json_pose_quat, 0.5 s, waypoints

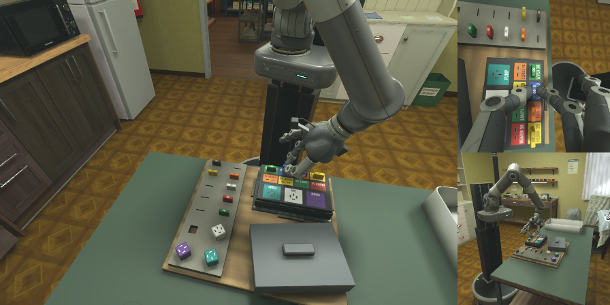R 412 176 98, 7 -48 -88, -95 -30 9, 2, tips 0 -13 175, 30 94 177, 0 13 177, -30 94 176. Base. Camera 898 282 580, -61 -41 -68, -54 84 -1
{"arm": {"position": [0.412, 0.176, 0.098], "rotation": [0.181, 0.789, -0.562, 0.172], "gripper": 0.002, "thumb": [0.000, -0.013, 0.175], "index": [0.030, 0.094, 0.177], "middle": [0.000, 0.013, 0.177], "ring": [-0.030, 0.094, 0.176]}, "base": [0.000, 0.000, 0.000]}

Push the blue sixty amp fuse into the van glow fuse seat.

{"arm": {"position": [0.412, 0.176, 0.088], "rotation": [0.181, 0.789, -0.561, 0.173], "gripper": 0.000, "thumb": [0.000, 0.008, 0.165], "middle": [0.000, -0.018, 0.159]}}
